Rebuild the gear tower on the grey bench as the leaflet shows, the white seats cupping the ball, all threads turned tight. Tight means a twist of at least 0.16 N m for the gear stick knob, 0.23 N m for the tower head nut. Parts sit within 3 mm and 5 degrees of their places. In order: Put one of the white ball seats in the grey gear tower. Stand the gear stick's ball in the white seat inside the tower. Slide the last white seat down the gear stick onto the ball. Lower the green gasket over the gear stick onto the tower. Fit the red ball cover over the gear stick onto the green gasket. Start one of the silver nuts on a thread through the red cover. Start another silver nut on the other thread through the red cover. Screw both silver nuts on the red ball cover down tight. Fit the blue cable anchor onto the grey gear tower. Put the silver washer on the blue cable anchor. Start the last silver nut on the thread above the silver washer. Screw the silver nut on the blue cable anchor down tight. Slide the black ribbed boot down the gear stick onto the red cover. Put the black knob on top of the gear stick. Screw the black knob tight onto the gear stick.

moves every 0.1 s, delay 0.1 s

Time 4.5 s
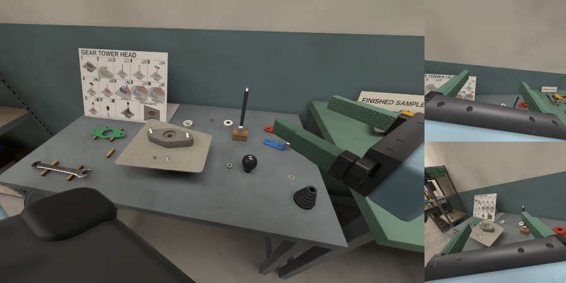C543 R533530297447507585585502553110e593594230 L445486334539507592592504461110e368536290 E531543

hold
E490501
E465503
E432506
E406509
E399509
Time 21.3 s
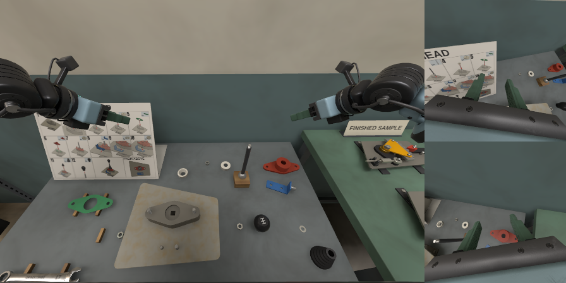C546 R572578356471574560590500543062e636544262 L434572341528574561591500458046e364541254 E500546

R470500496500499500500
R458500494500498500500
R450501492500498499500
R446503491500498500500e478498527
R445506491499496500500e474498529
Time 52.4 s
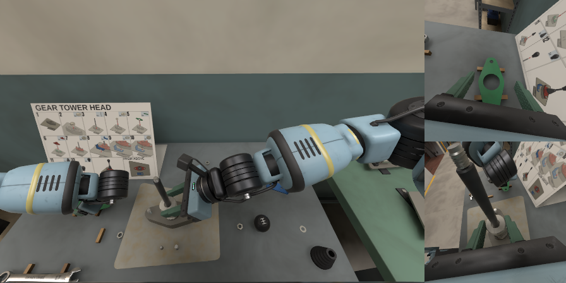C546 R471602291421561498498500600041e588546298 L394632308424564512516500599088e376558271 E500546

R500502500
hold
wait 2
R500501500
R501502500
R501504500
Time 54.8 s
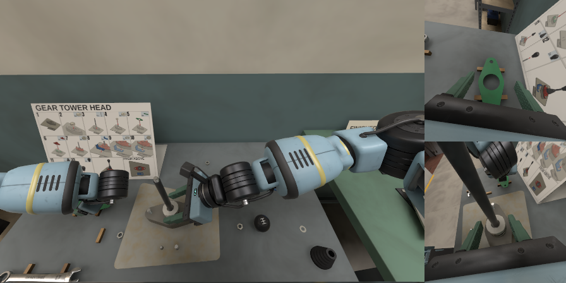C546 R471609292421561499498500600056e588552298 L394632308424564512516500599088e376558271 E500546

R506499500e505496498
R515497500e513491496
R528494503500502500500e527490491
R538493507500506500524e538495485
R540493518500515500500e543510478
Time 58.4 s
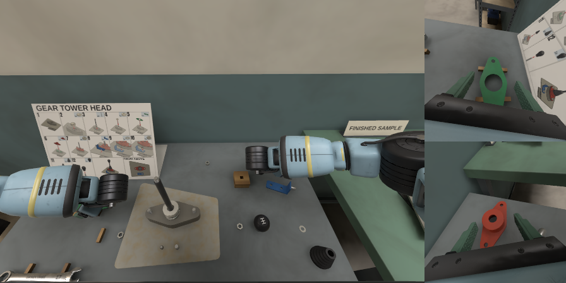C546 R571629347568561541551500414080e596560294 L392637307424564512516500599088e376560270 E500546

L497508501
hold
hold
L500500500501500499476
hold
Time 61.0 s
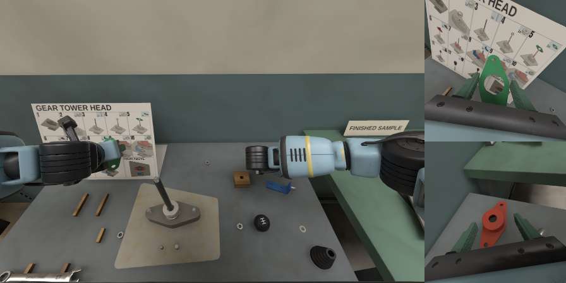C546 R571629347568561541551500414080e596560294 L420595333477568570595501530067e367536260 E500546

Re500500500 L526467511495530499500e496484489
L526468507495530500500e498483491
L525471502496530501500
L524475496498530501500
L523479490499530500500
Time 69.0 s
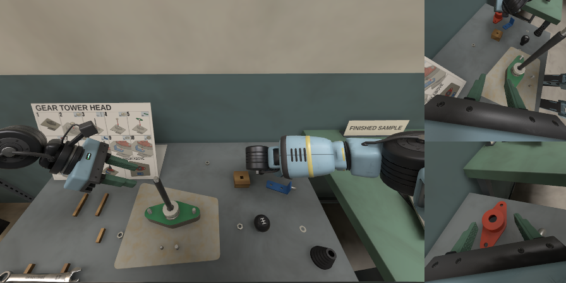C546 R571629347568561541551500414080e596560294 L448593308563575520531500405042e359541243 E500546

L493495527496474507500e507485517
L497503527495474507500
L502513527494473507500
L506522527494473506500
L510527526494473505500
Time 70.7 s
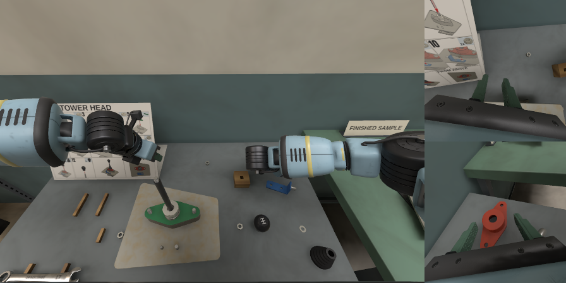C546 R571629347568561541551500414080e596560294 L451609335514590540594500467031e380535276 E500546

R505512508
R508516508
R509515506
R507511505
R505508503
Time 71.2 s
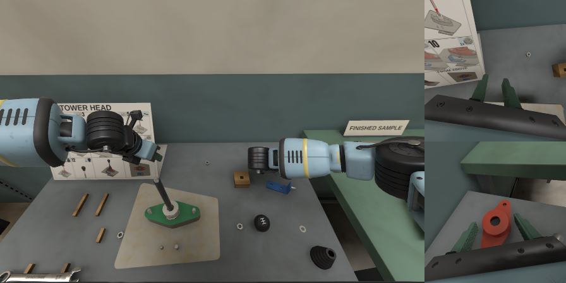C546 R574635351567562541551500414080e595563293 L451609335514591540594500467031e380535276 E500546

R503506501
hold
hold
R500499500500500500466
hold
hold
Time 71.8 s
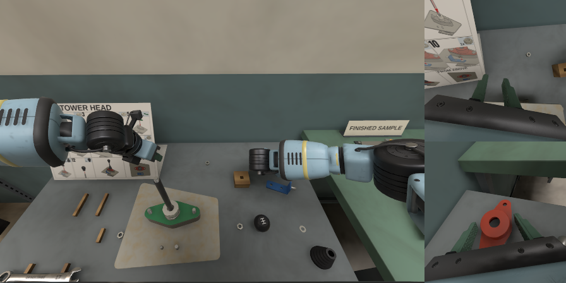C546 R575638352567562541552500414080e595564293 L451609335514590540594500467031e380535276 E500546

hold
hold
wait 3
R500494500
R499486501500499500500
R493477502500492500500
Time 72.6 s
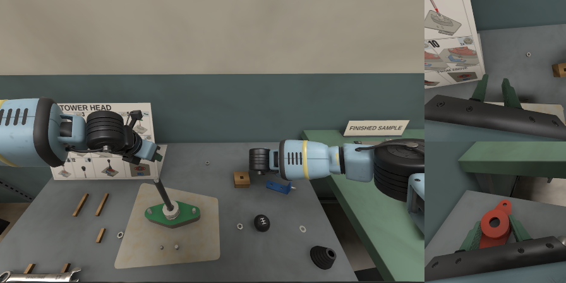C546 R575637351567562541552500414057e595564293 L451609335514591540594500467031e380535275 E500546

R486473501500484500500e512478499
R478474501500476500500e514476498
R471479502500469500500e516478495 Le501496501
R467483501500465500500e518481493
R465482501501463501500e519480491
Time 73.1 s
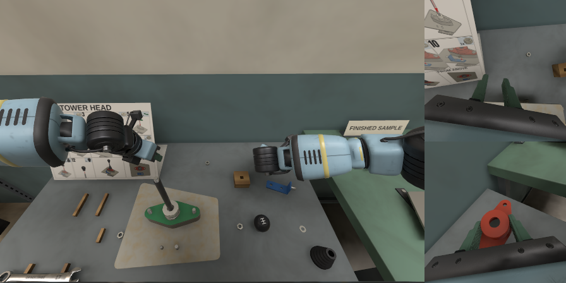C546 R566625352550562561577500437057e602554292 L451609335514591540594500467031e380535276 E500546

R465484500501462501500e519481490
R465482499501463500500
R464482496500463500500
R464480494500462501500
R466479492500462501500e523494482
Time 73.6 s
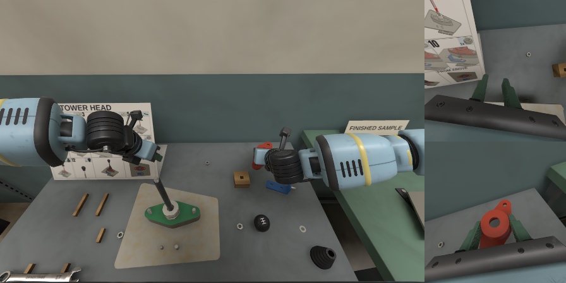C546 R547616351500562579600500501057e612544287 L451609335514591540594500467031e380534276 E500546

R466476489501463501500e522498482
R466473486501463501500
R466470483501462501500
R467467479500463501500e490446500
R469465476500464501500e473430503
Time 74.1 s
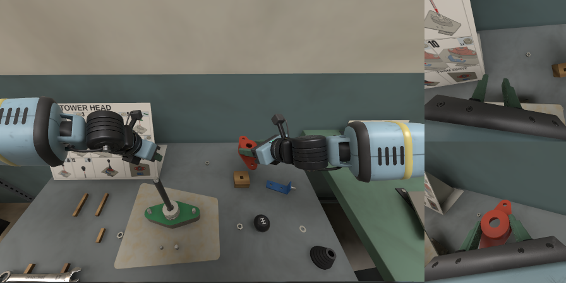C546 R531605345453562563581500559057e620536280 L451609335514590540594500467031e380534276 E500546

R476466479501470501500e466430501
R483471482501476501500e471449498 L499501500
R485473482500478501500e480468497
R484474479500476500500e484478498
R480467474500470500500e480478499
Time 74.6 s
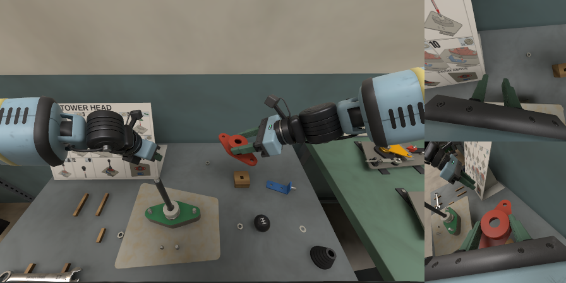C546 R518587332425561525532500595057e607507280 L451609335514590540594500467031e380534276 E500546

R477460470500465500500e475478500
R476459467500463500500e471480502
R476461468501465501500e468482503
R476465471501469502500e467485504
R475477474500477501500
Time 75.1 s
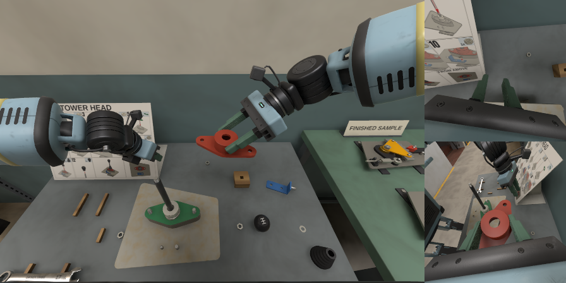C546 R506569316425562477471500596057e593496279 L451609335514590540594500467031e380534276 E500546

R472487478500486501500
R475496483500493501500
R483500488
R490501494
R496500498
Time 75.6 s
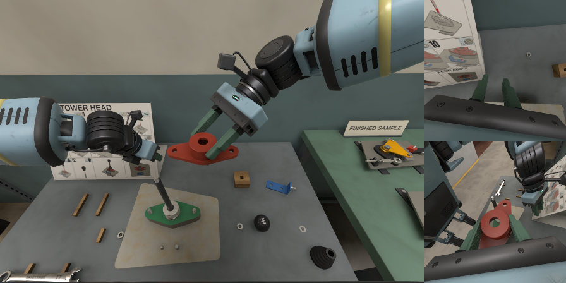C546 R494563305433562459448500586057e582493281 L451609335514591540594500467031e380534276 E500546

hold
hold
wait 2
R496499497
R489499494
R479499488
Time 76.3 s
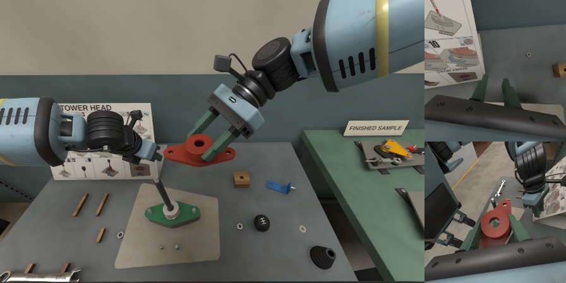C546 R492563304432562460449500586057e581493281 L451609335514591540594500467031e380534276 E500546

R471499483
R467500480
R467500479
R473502483499500500500
R481505488
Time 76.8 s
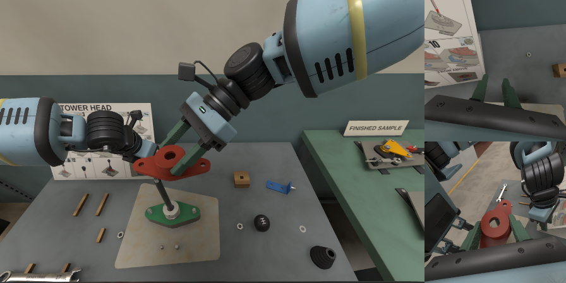C546 R479563296432562460448500586057e572491282 L451609335514591540594500467031e380534276 E500546

R489513494500500500500
R495520497
R499525499
R500525500
R500519500
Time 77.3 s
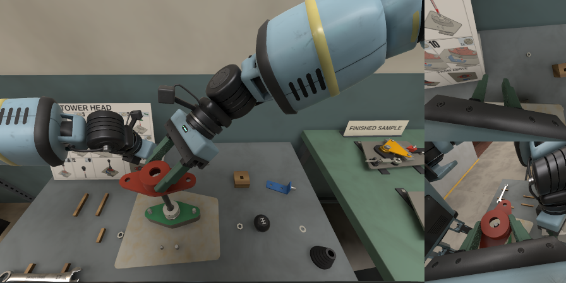C546 R472570292433562459448500586057e567495285 L451609335514591540594500467031e380534276 E500546

R500512500
R500505500
hold
hold
R500506500
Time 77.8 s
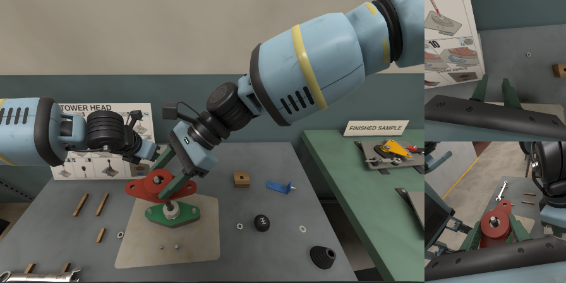C546 R472577292433562459448500586057e566498288 L451609335514590540594500467031e380534276 E500546

R500515500
R500529499
R500540499e490523513
R500542499
R499536499500500499500e488519509
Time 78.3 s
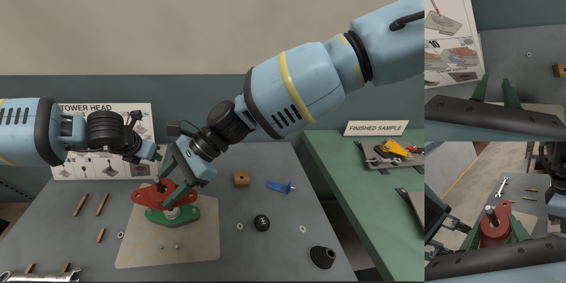C546 R472589291433561459448500585057e564505292 L451609335514591540594500467031e380534276 E500546

R500526499e490514506
R500516500
R500507500
hold
hold
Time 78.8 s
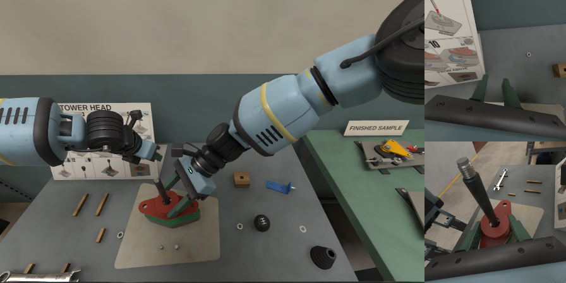C546 R471601291433562459448500585057e560512295 L451609335514590540594500467031e380534276 E500546

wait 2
R501500501
R502502502
R502503502500500501500
R501504501
R501505501
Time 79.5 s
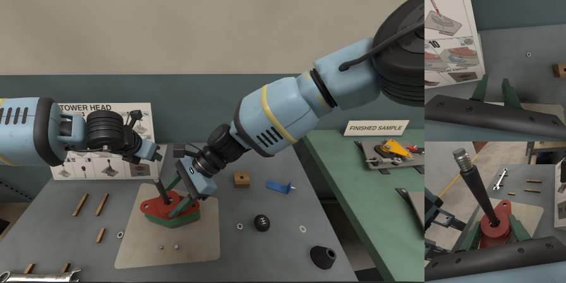C546 R472602291433562459448500585057e560513295 L451609335514590540594500467031e380534276 E500546

R500505501
R500505500
R500505500
R501506501
R501499501
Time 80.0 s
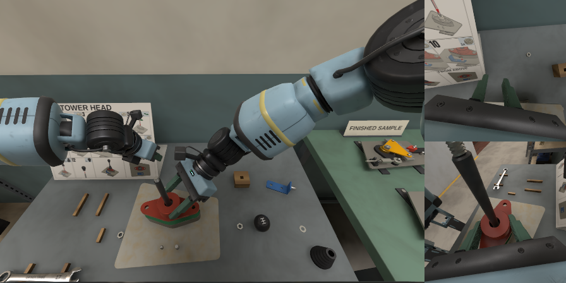C546 R472605291432561458448500585057e560516296 L451609335514590540594500467031e380534276 E500546

hold
hold
hold
hold
hold
R501500500
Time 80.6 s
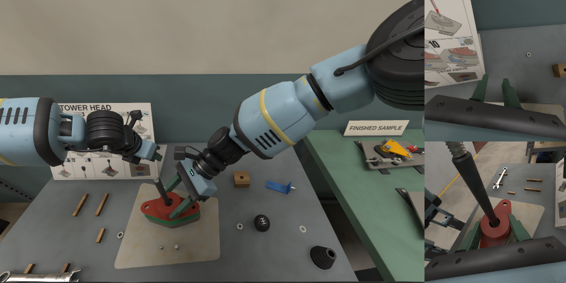C546 R472604291433562459448500585057e560515296 L451609335514590540594500467031e380534276 E500546

R501502500
R500505500
R500506501
R500505501
R500504501
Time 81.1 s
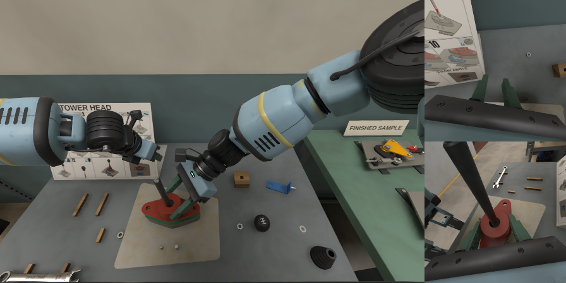C546 R472606291433561459448500585057e560517296 L451609335514590540594500467031e380534276 E500546

R500505500
R500505501
R500505501
R500505501
R500506501
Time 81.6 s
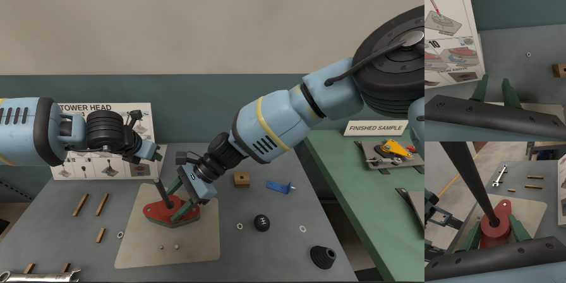C546 R472609291433561459448500585057e559519297 L451609335514590540594500467031e380534276 E500546

R501505501
R501504501
hold
hold
R501502501
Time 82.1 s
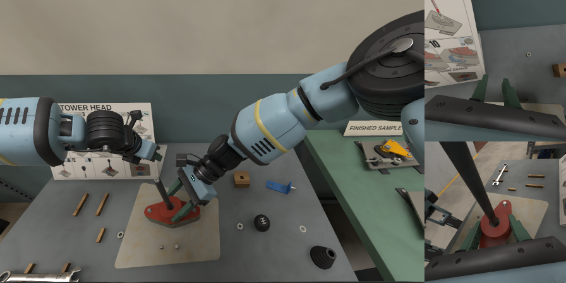C546 R472611291433562458447500585057e559520298 L451609335514590540594500467031e380534276 E500546

hold
R501501501
R501500501
R501500501500500500517
hold
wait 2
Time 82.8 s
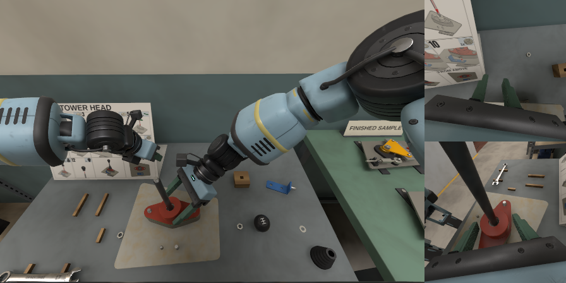C546 R472611292433562458447500585074e559520298 L451609335514590540594500467031e380534276 E500546

hold
hold
R503498502 L505503502499496500500
R509497505 L511506505497490501500
R518495511 L520512509494481502500
R526494516501502500500 L529517512491473501500
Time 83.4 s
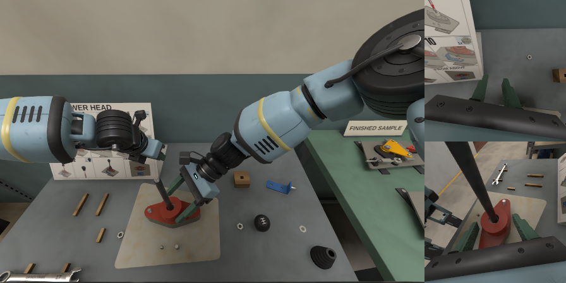C546 R475610293433562458447500585074e560520298 L454611337509592539597500477031e383535279 E500546

R531494520501507498500 L536520514489468500500e556509536
R533494520501513496460 L539520514489466499500e560512532
R530496520502520494460 L541520514489465498500e560517526
R528498518502526493460 L542521514489464497500
R526499517502529492471 L542521515490464495500
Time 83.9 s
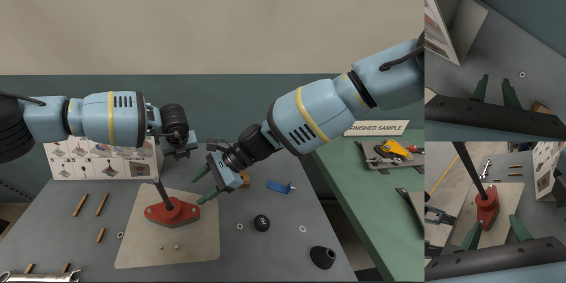C546 R490607304429567477469500595053e573513295 L474621344492598519593500537031e412541296 E500546

R526497517501530490500 L542520515492465494500
R525494515500530490500 L538519514493468493500
R526490514499531491500 L533517513494472493500
R525484513498529491500 L521517513497479495500
R524478513497527492500 L510517511499487497500
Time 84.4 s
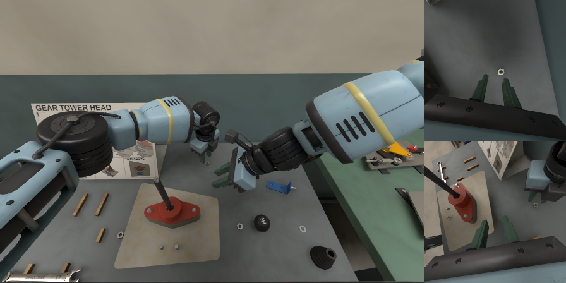C546 R504603312439578516525500597031e587505288 L494632351498600501557501582031e440554300 E500546

R520475511497523493500e492465477 L501514508500493498500
R517475509497520494500e493469478 L497509505
R517475508497519495500e495473478 L496506504
R519472509496521495500e500476477 L498503503
R520470509495523495500e509484479
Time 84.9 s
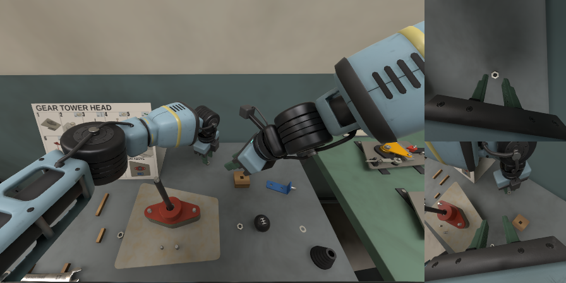C546 R515590318459585533562500578031e586488276 L494638354500600500549500587031e446559299 E500546

R518471508495521496500e517493485 L499500500500500500500
R516477505495517497500e518500491 L499500500
R511484504497512497500e514502496
R507490503498507498500e509503499
R503495502499504499500e505502500
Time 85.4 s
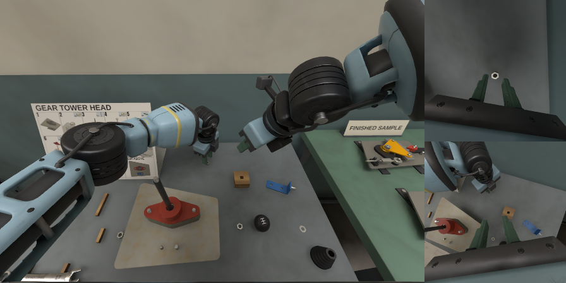C546 R523577321476590537583500555031e593485269 L494638354500600500549500587031e446560299 E500546

Re501501500
R500500500500500500500
hold
hold
L500500500500499500500
